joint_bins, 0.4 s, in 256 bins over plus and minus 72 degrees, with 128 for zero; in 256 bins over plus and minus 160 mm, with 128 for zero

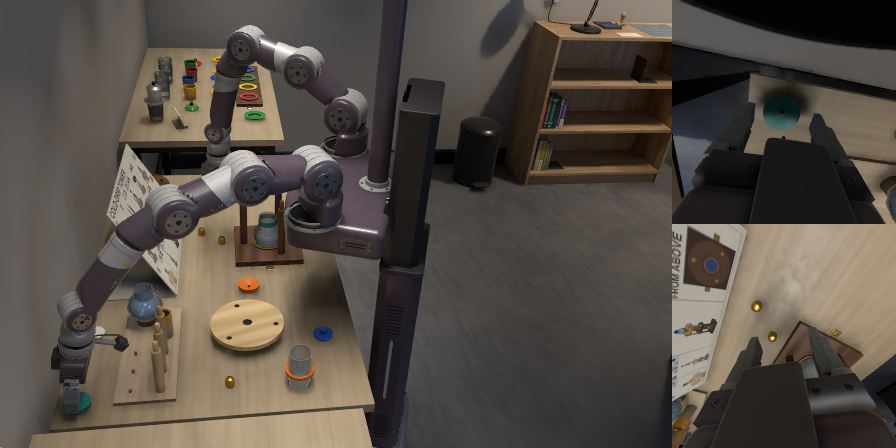R joints 5 49 15 103 -4 12 30, 438 -223 128, 2 -2 -100, -52 -85 0, 68. L joints 40 82 12 46 6 32 -24, 494 532 43, 15 6 -99, 35 -94 0, 80. Torso joints 743. Base. Camera -187 1406 1103, 13 -84 -52, -98 -19 6

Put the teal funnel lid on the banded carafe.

128 128 128 128 128 128 128 185 128 134 127 123 129 127 127 129 128 128 128 128
